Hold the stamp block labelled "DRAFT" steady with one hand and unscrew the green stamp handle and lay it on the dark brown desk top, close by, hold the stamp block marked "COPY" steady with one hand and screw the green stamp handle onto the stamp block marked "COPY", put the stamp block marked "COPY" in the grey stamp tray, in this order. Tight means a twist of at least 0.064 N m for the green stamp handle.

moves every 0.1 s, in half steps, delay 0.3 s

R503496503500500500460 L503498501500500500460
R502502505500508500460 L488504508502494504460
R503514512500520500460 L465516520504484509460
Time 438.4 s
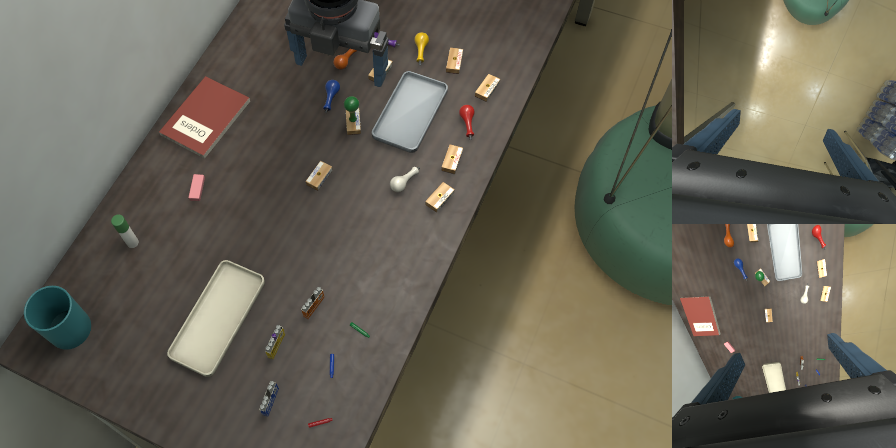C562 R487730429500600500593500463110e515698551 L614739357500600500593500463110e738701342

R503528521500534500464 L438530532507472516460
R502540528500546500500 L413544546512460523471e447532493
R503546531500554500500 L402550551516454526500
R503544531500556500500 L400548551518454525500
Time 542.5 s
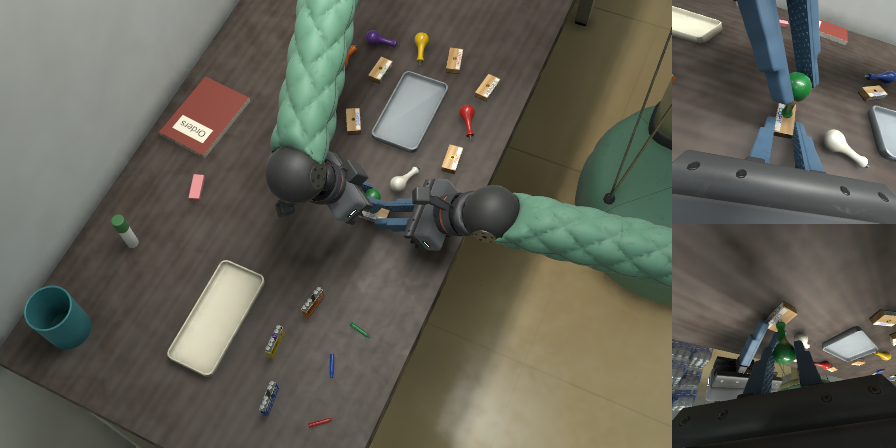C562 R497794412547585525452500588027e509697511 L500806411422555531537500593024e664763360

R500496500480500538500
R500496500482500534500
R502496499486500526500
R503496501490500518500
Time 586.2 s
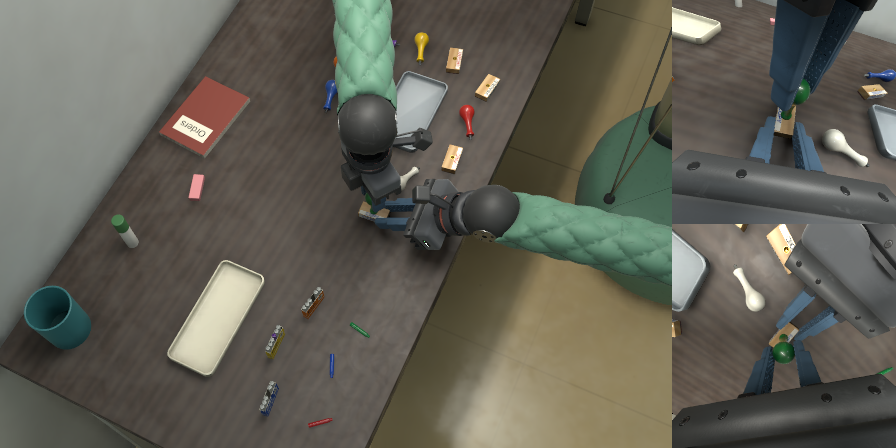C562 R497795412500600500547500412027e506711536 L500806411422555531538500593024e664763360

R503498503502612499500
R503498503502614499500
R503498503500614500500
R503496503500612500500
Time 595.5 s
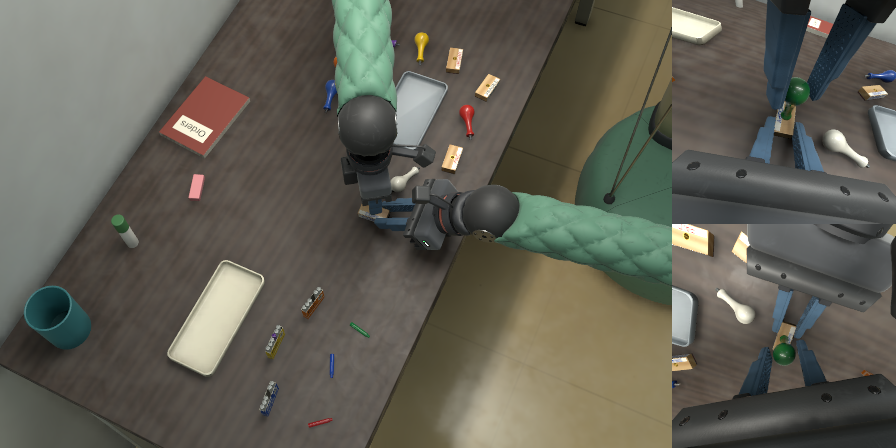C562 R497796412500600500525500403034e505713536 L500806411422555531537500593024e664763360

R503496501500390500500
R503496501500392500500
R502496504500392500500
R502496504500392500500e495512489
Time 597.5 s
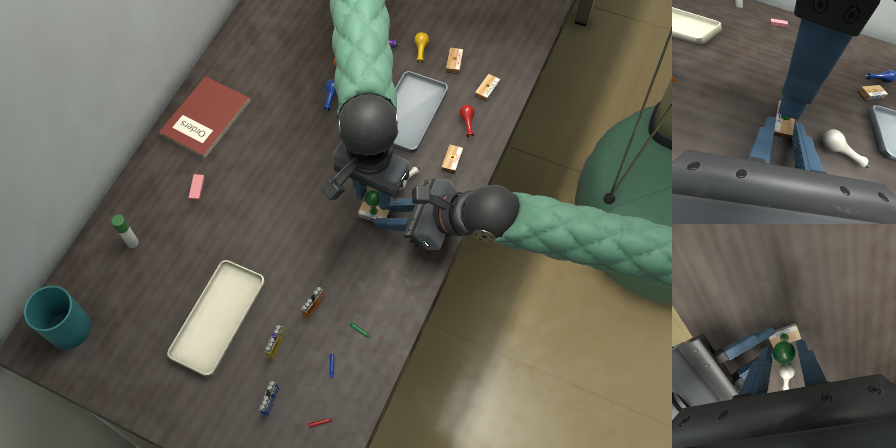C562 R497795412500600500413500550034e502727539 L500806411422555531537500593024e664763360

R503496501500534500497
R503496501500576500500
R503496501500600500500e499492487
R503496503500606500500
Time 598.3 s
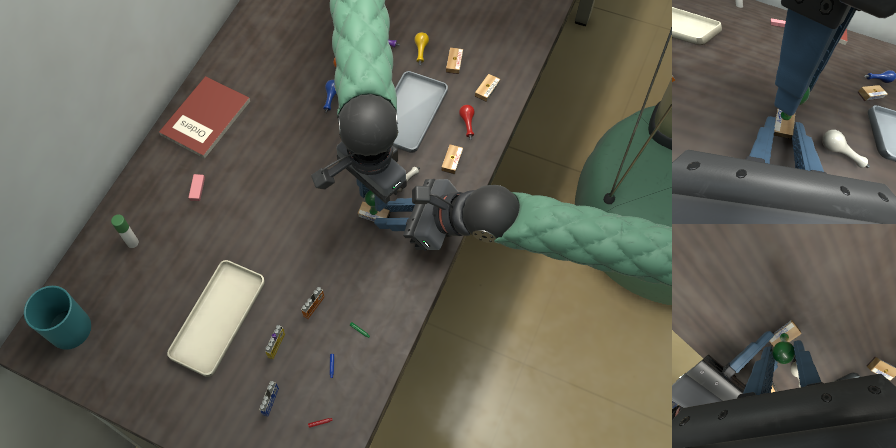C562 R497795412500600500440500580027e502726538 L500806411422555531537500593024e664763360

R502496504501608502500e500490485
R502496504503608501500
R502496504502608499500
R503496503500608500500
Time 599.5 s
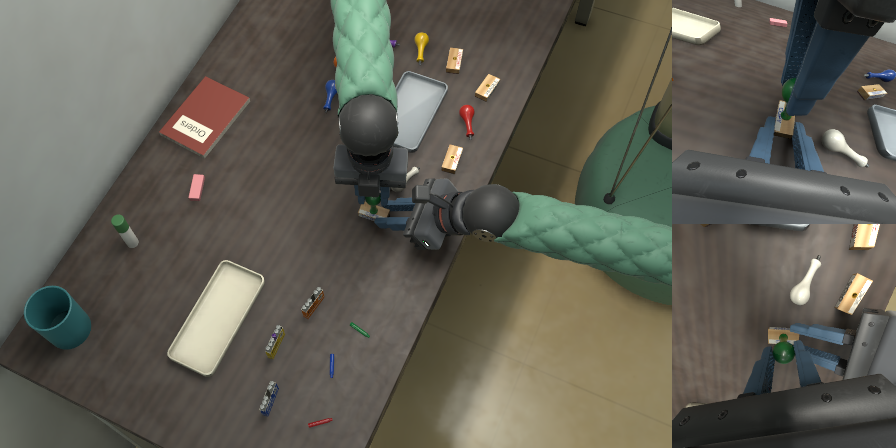C562 R497795412500600500598500479027e504720537 L500806411422555531538500593024e664763360

R503496503500614500500
R503496503500612500500
R503496503500614500500e503478481
R503496503500614500500
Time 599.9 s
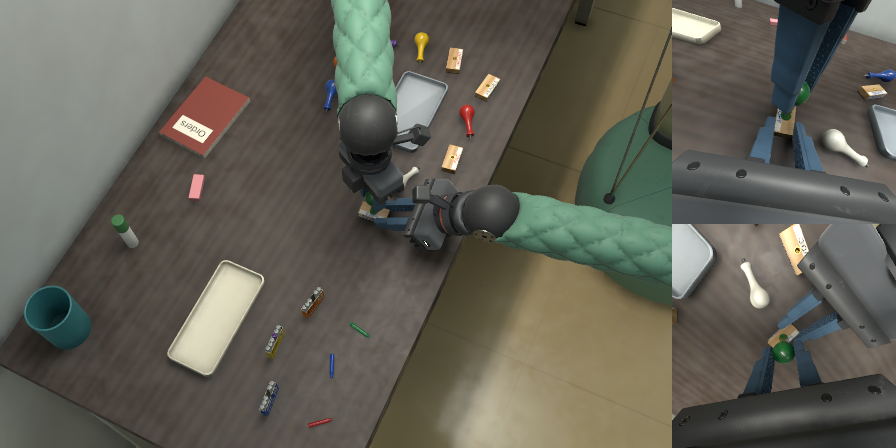C562 R497795412500600500548500412027e504717537 L500806411422555531538500593024e664763360

R503498503500614500500
R503498503502614499500
R503496503500614500500
R503496503500612500500
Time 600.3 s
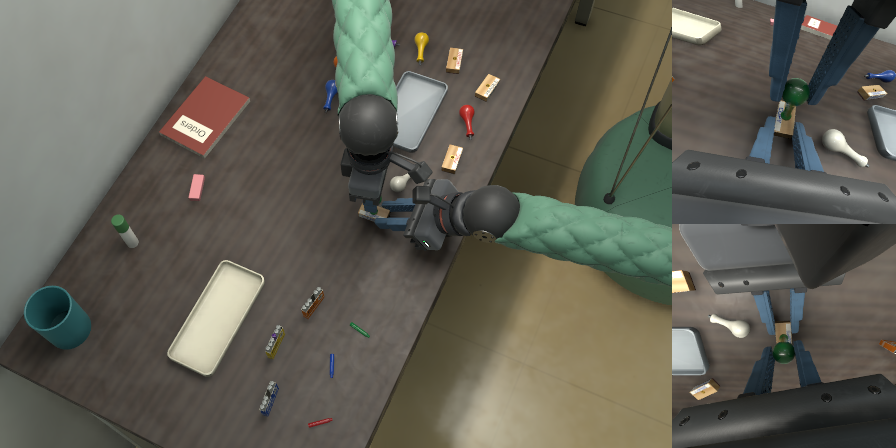C562 R497795412500600500467499406027e505713536 L500806411422554531537500593024e664763360

R503496503500574500500
R503496501500528500500
R503498503500506500500
hold
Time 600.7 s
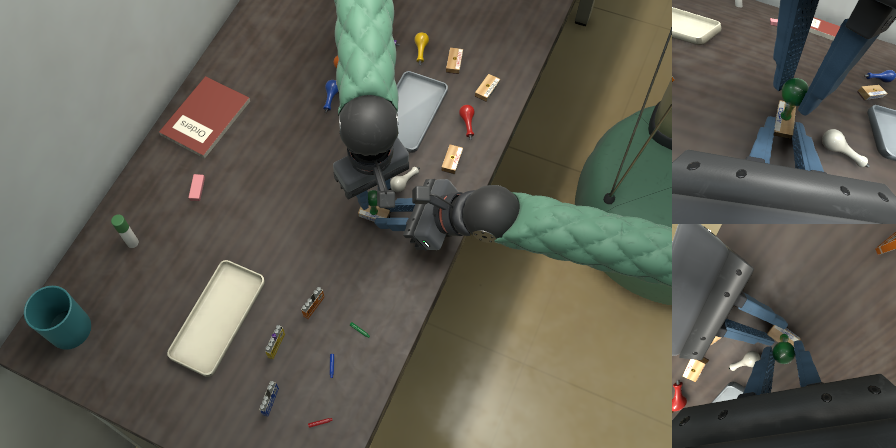C562 R497796412500600500408499462027e507706535 L500806411422555531537500593024e664763360

hold
R503496501500500500507
hold
hold
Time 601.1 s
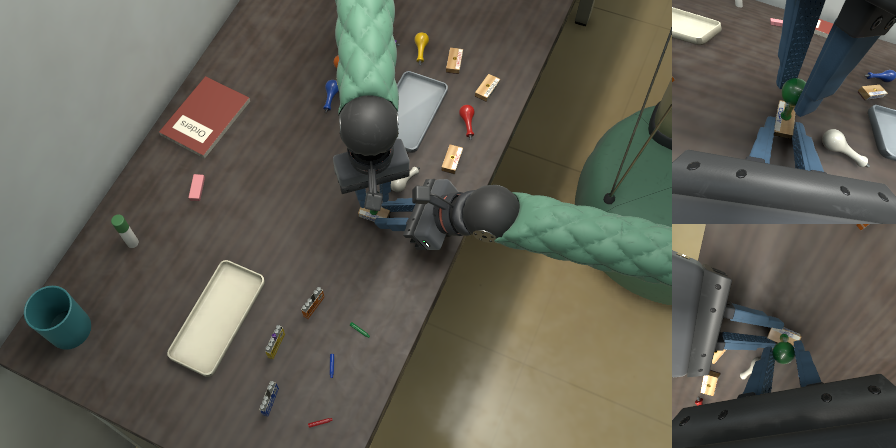C562 R497796412499600500403499474027e508705534 L500806411422555531537500593024e664763360

hold
R503496503500496500500
R503496503500462500500
R503496501500420500500
R501496502500396500500e487536495
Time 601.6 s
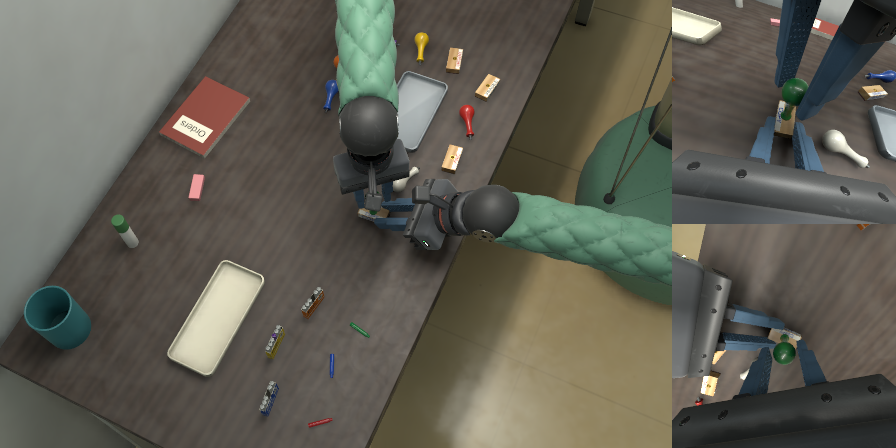C562 R497796412499600500403499474034e508705534 L500806411422555531537500593024e664763360

R501496502500390500500
R503496503500388500500
R503496501500390500500
R503496501500388500500
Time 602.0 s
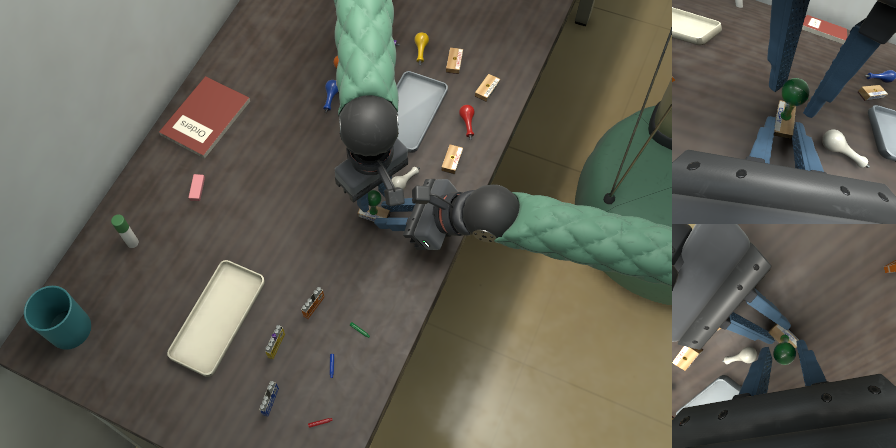C562 R497796412500600500427500432034e506709535 L500806411422555531537500593024e664763360

R503496503500388500500
R503496503500390500500
R502496504501390502500
R501496502501390502500e495514489
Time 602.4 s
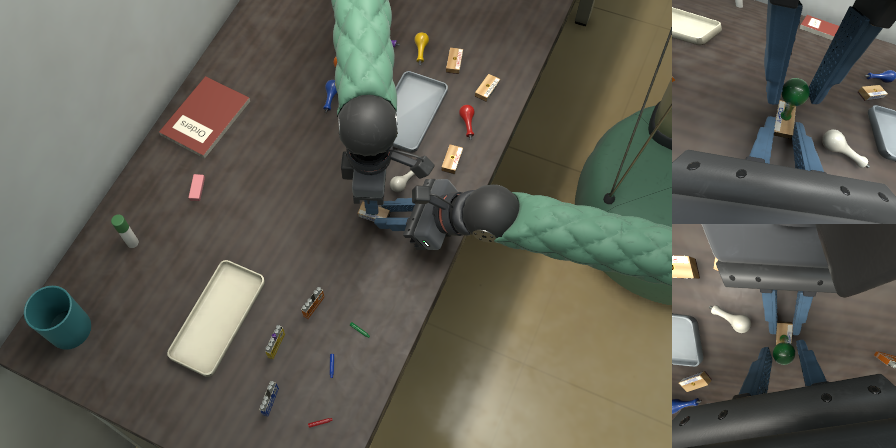C562 R497796412500600500500500400034e505714537 L500806411422555531537500593024e664763360

R503496501500388500500
R503498501500390500500
R503494501500390500500
R503496503500388500500
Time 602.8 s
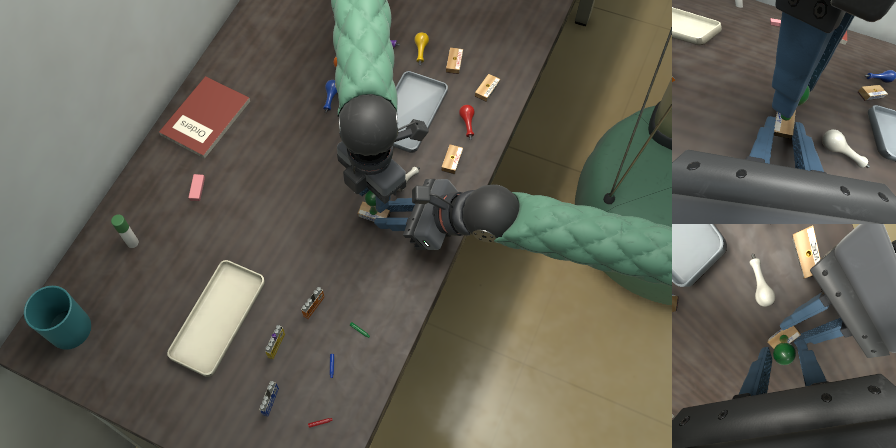C562 R497796412500600500566500425034e504718537 L500806411422555531537500593024e664763360

R503496503500390500500
R503496503501388502500
R503496501501388502500e495508489
R503496501500388500500
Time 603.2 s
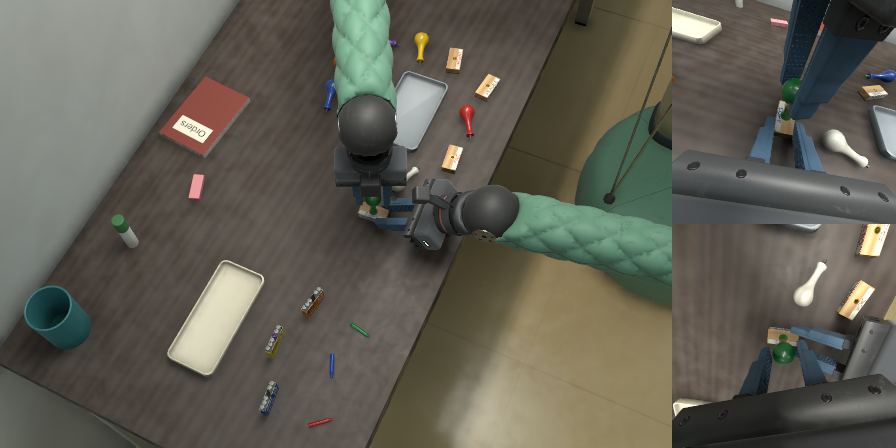C562 R497796412500600500600500507034e504721538 L500806411422555531537500593024e664763360

R501496502500390500500
R501496502500390500500
R503496503500388500500
R503496503500390500500
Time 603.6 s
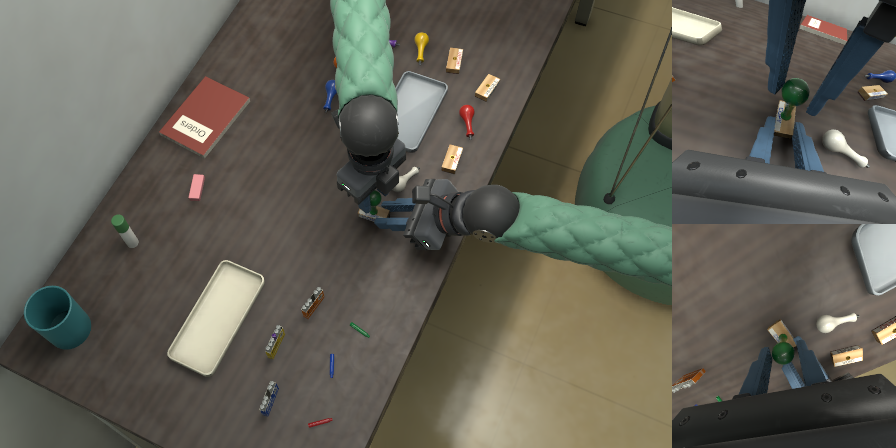C562 R497796412500600500570500572034e503724538 L500806411422555531537500593024e664763360

R503496501498388501500
R503496501498388501490e498506490
R503496501500420500500
R503496501500462500500
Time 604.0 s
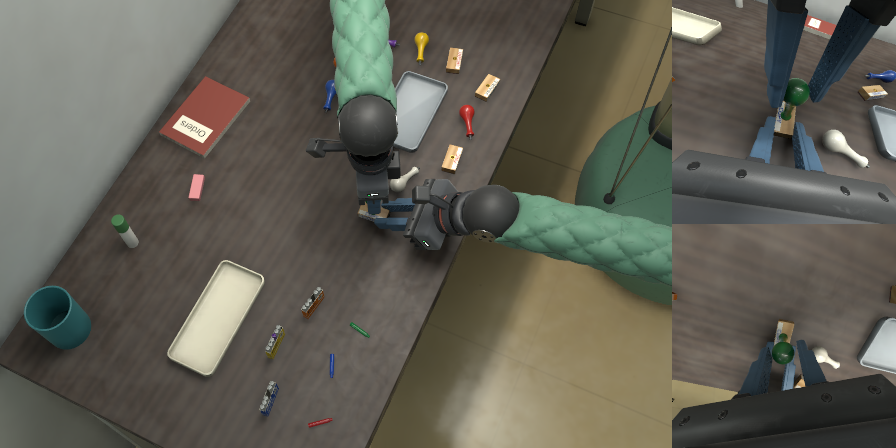C562 R497796413500600500486500599034e503724538 L500806411422555531537500593024e664763360

hold
hold
R502496504500530500496
R502496504500574500500
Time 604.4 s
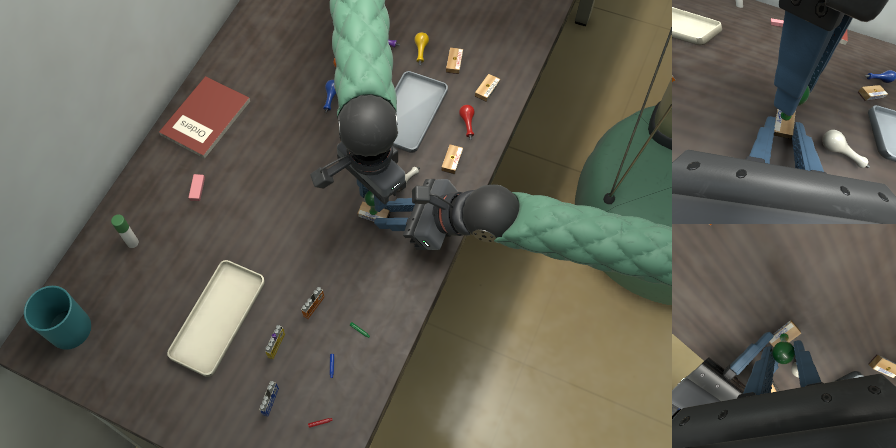C562 R497796412500600500433500575027e503726538 L500806411422555531537500593024e664763360

R503496501500600500500
R503496501500608500500e500488485
R503496501500610500500
R502496504500608500500
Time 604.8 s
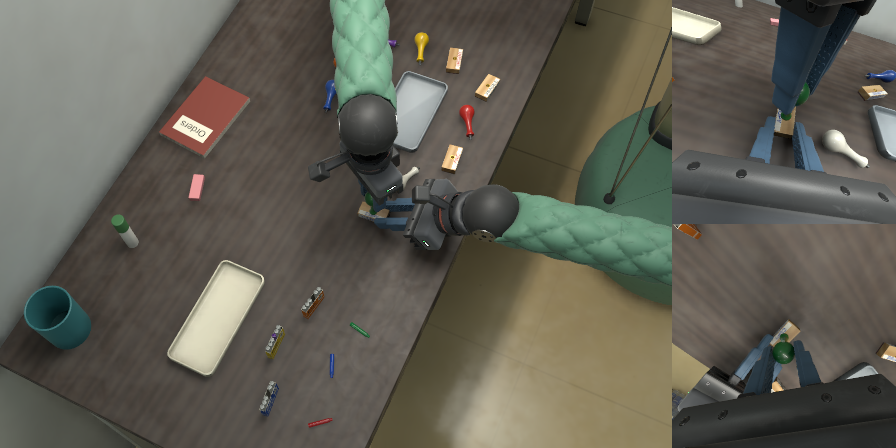C562 R497796412500600500446500584027e503726539 L500806411422555531537500593024e664763360

R502496504502610499500
R502496504502610499500e500484485
R503496503502612499500
R503496503502608499500
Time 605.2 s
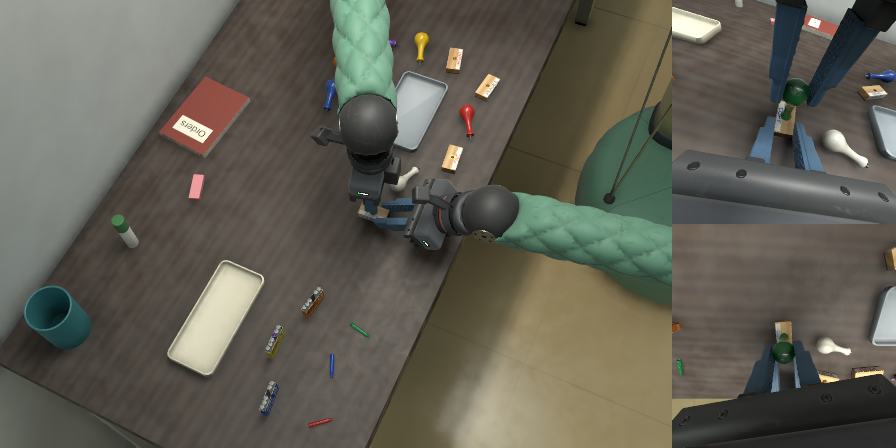C562 R497796412500600499523501597027e503724539 L500806411422555531537500593024e664763360

R503496503502612499500
R503496503500612500500e501486482
R503496503500612500500
R502496504499608498500
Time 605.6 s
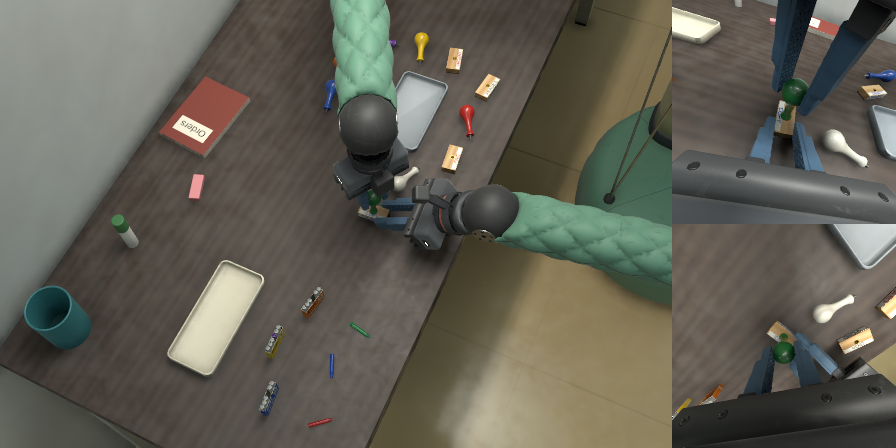C562 R497796412500600500591500541027e503722538 L500806411422555531538500593024e664763360

R503496503499608498500
R503496503502612499500e502482484
R503496503502612499500
R503498503500612500500
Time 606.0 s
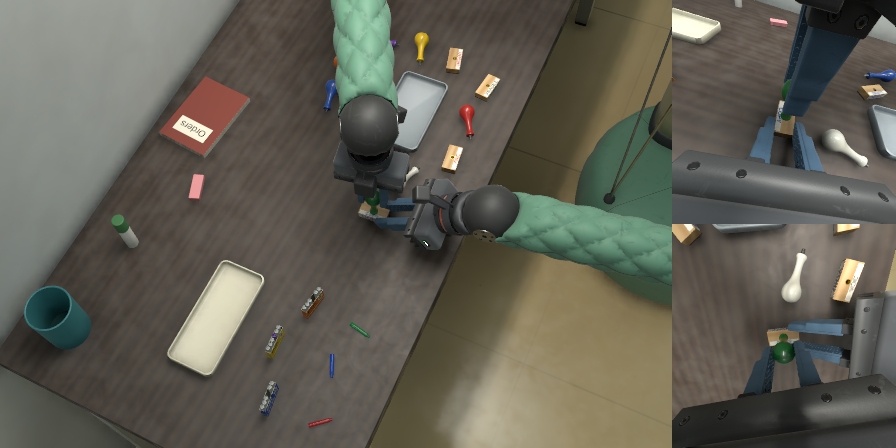C562 R497796412500600499592500462027e504720538 L500806411422555531538500593024e664763360

R503498503500610500500
R503496503500612500500
R501496502500610500500
R501496502498610501500
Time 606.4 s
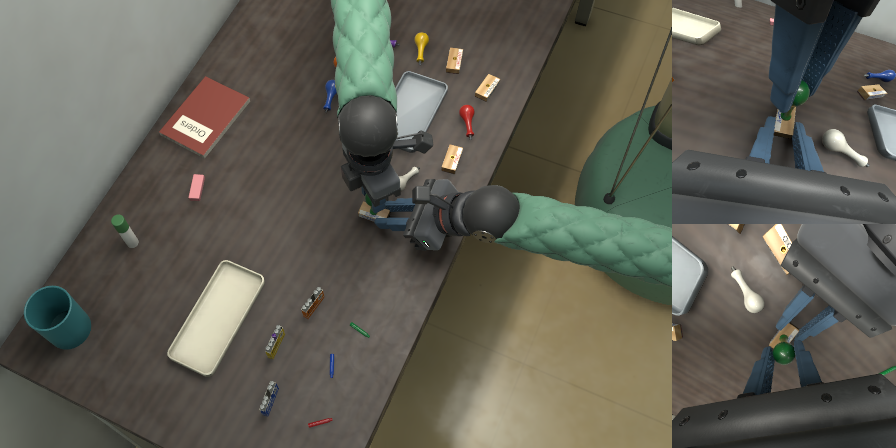C562 R497796412500600500535500406028e504717537 L500806411422555532538500593024e664763360

R503496503498612501500e503480483
R503496503500610500500
R503496501500612500500
R503496501500590500500
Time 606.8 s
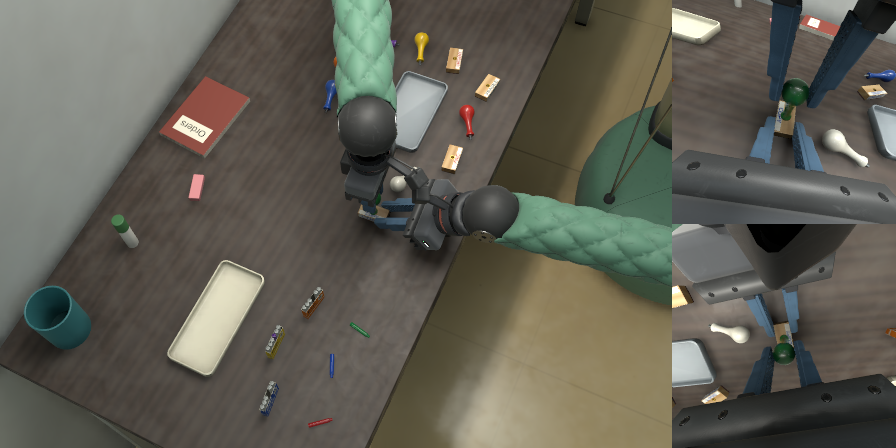C562 R497796412500600500455500411027e506712536 L500806411422555532538500593024e664763360

R503496503500548500500
hold
hold
L503496501500498500517
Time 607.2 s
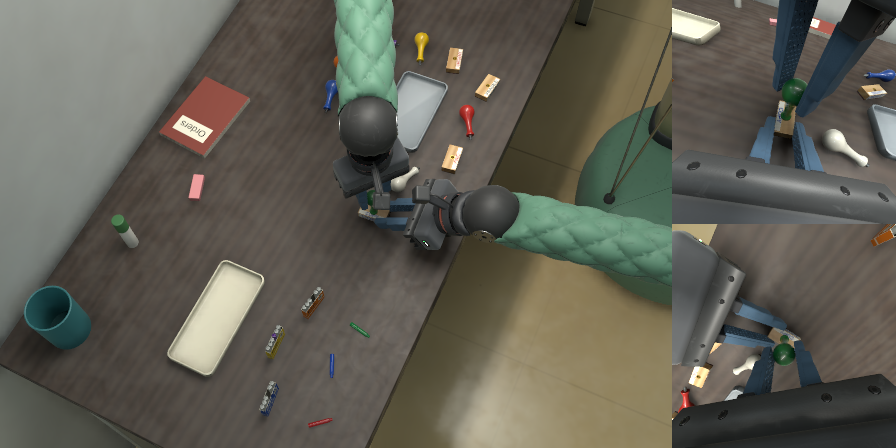C562 R497796412500600500406500466027e507706534 L500806411422555532538500593024e664763360

hold
hold
hold
L504494500
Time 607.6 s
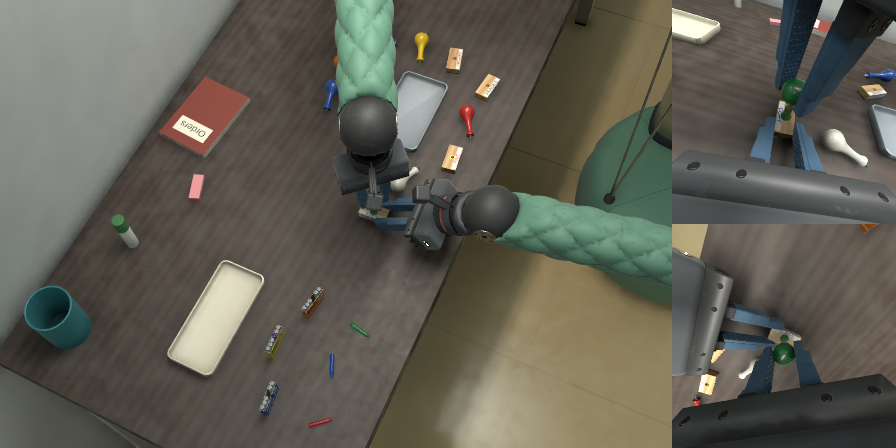C562 R497796412500600500404500472027e507706535 L500806411422555531538501593024e664763360

L522468495
R501494502 L542440486
R503474501 L555438480
R504450505e501496497 L557456481
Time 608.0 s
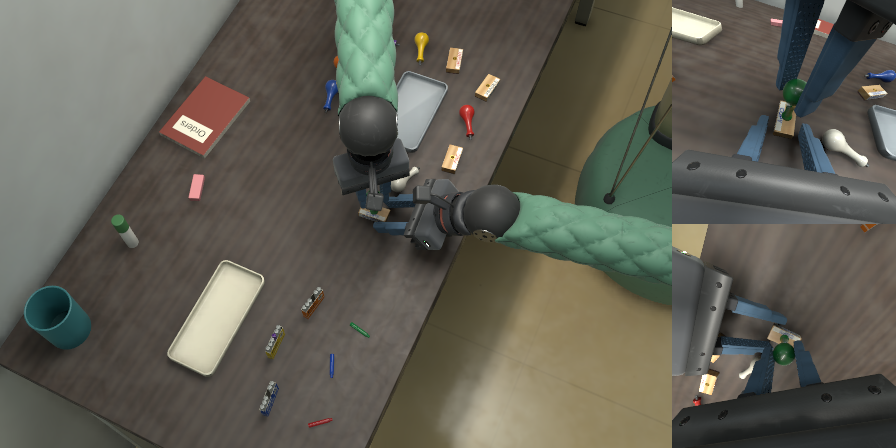C562 R497796412500600500404500472027e507706535 L500806411422555531537500593041e664763360

R511436524e502506523 L539476489
R515438548e497536547
R517458556e494556555
R517484552e494556540 L502500504
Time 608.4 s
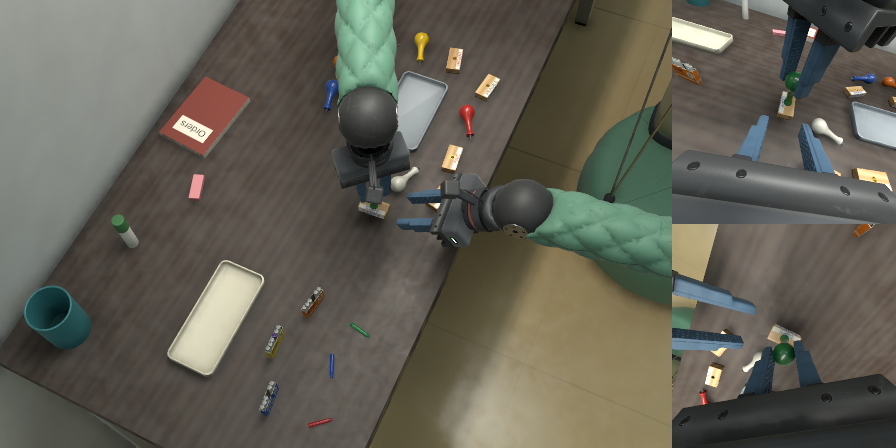C562 R497789413500600500404500472027e508705536 L511795406422554531537501593041e674755353

R517496547e500538533 L503498501
R519498546e508506532
R520498550e518472531
R522496558e532436536
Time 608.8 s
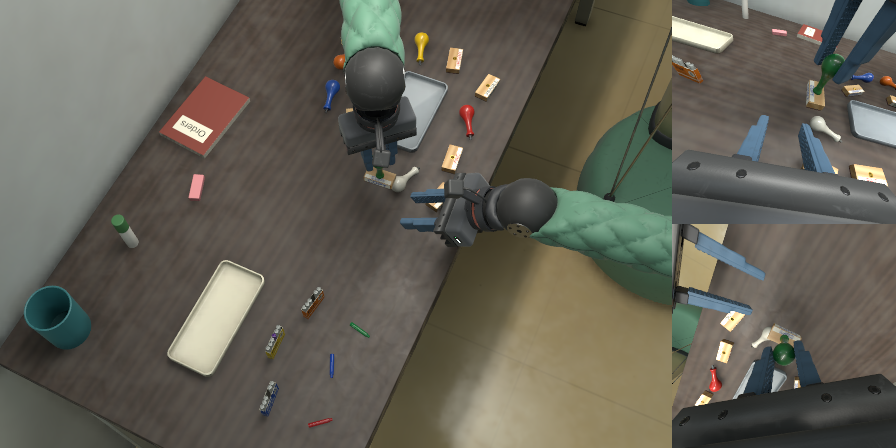C562 R500783424500600499404500472027e507716549 L511795407422555531537500593041e675755352

R522498564e542418534
R524498568e543426538 L503496501
R528498582e547446551
R531500593e554452561
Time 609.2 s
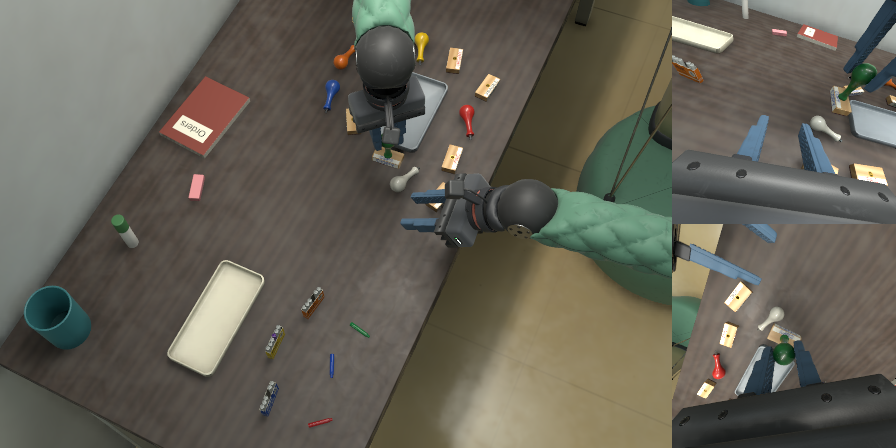C562 R504783434500600499404500472027e513710558 L511795406422555531537500593041e675755352

R533500597
R530502587
R520514555
R510526522
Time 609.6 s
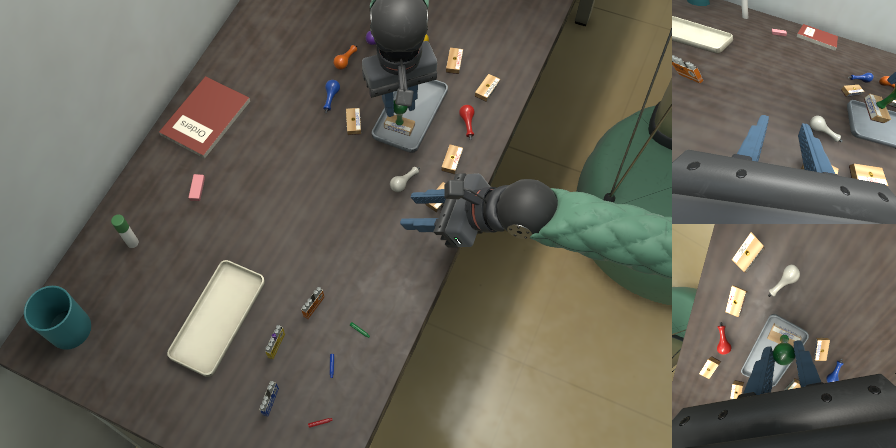C562 R510784453500600499404500472027e526694571 L511795406422555531537500593041e675755352

R502522505
hold
hold
hold
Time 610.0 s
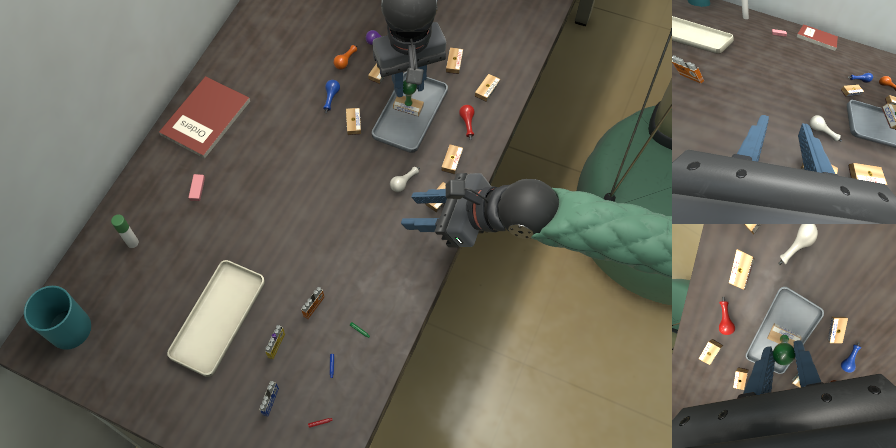C562 R514787462500600499404500472027e534688579 L512795406422555531537500593041e675756352

hold
R502496499 L503498501
hold
R503506501
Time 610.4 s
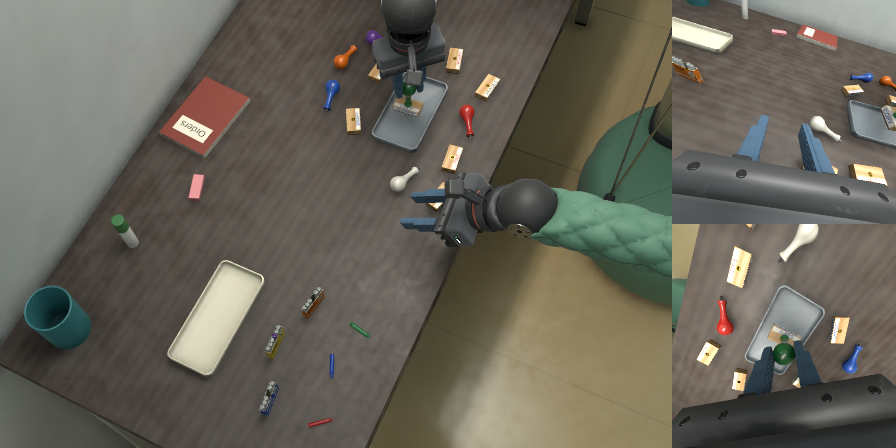C562 R513789463500600500404500472027e534688579 L511795407422555531537500593041e675755352

R503520501
R503526501
R503522501 L503496501
R503514501
